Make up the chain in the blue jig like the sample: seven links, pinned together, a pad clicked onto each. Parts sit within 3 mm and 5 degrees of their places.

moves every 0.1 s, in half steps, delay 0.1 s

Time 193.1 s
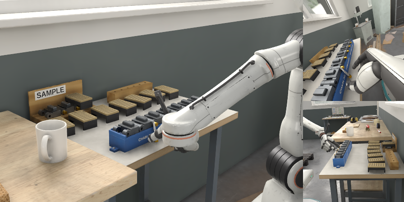C518 R510627541448557563579504561031t521530677i522603678m509562605r486557594l470556585e606546506

R499504506t500508500i500493500
R496504507t500512500i500489500
R494504507t500511500i500488500
R494506509t500502499i500497499r500500499l501500499
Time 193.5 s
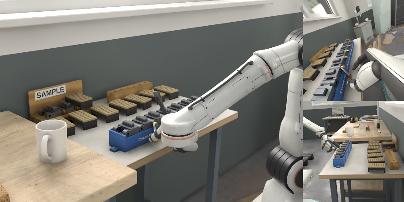C518 R509628542448557563579504561015t522541677i522593678m509562605r486557594l470556585e605546506

R495508511t500505499i500494499m500500497r500501497l501500497
R496508509t500502500i500498500m500501500r501500500l501500500
R496506507t500501500i500498500m499500500r500500501l501500500
R497502505t500504499i500495499m500500498r500500498l500500498
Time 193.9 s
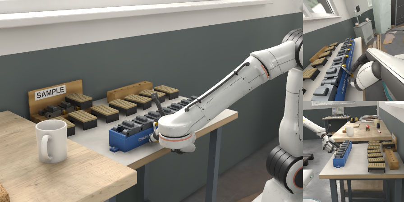C518 R508630544448557564579504561011t522544676i522589678m509562604r486557593l470556584e603546505

R497500503t500499500i500501500m500500501r500500501l500500501
R500500502t500502500i500498500m501500500r499500500l499500500
Rt500505499i500495499m500500497r500501497l500501497
Rt500504500i500495499r500500496l501501496
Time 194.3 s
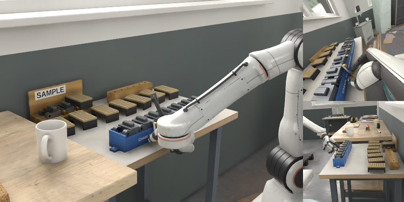C518 R507630544448557563579504561006t522546675i522586677m509562603r486557592l469556583e603546505

Rt500506499i500494499m500500495r500500496l502501496
Rt501505499i501496499m500500496r500500496l501501497
Rt500495501i499505501m499500506r500500505l500499505
Rt500499501i500502501m499500506r500500505l500499505
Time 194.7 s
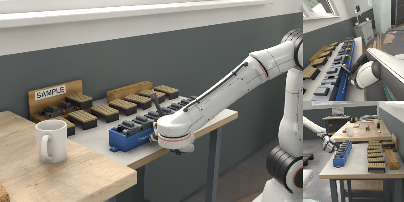C518 R507630544448557563579504561002t522549675i523583677m509562600r486557588l470557580e603546505

Rt500503500i500498500m500500501r500501501l500500501
Rt501508498i501492498m500500495r500500496l501501496
Rt500508498i501492498r500500496
Rm500500496r500500496l501501497
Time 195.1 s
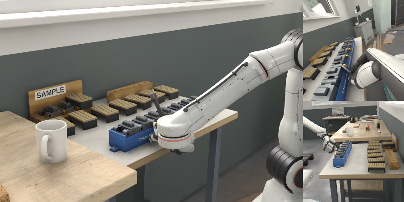C518 R507630544448557563579504561000t522551675i523582677m509562600r486557588l470557580e603546505

Rm500500496r500501496l500501497
Rt501507498m500500496r500501496l500501497
Rm500500496r499501496l500501497
Rm500500496r499501496l500501497
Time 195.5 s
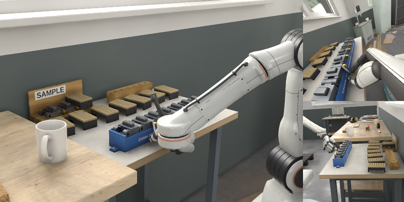C518 R507630544448557563579504561000t522551675i523582677m509562595r486558584l470558576e603546505

Ri501494498m500500496l500501497
R502496502m500501496r500501497
R500494500
R500492500m500501498r500502499l500500499
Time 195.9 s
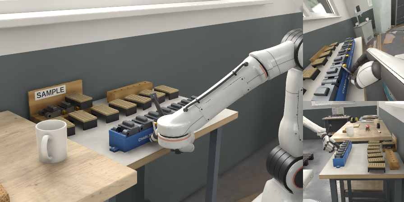C518 R507629544448557563579504561000t522551675i523582677m509563590r486559580l469559573e603546505

R500490500
R502492502502500500500
hold
hold
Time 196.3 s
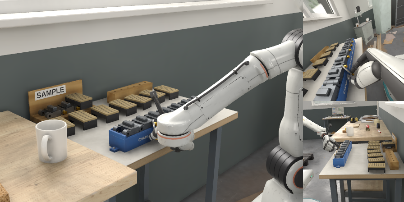C518 R507628544448557564579503561000t522551675i523581677m509564589r486561580l469559572e603546505

hold
R506492491493498494500
R512484482486496489500
R512482482483496486500
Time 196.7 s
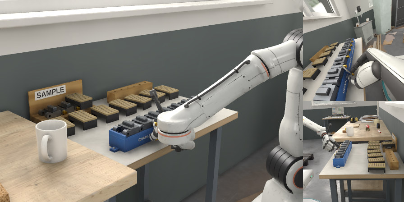C518 R508627543449560561578503562000t522551675i523581677m509564589r486561580l469559572e604546506

R507486485481496484500
R505488487480496481500
R503486486480496481500
R501486488478496481500
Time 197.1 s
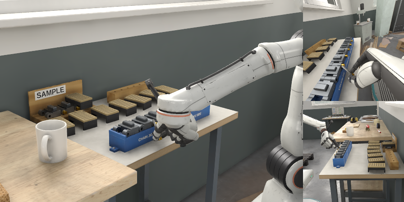C518 R510625538456575550577503564000t522551675i523581677m509564589r486561580l469559572e609546507

R501488488476496478500
R498488489474494478500
R498488491474494478500
R497488493474494478500
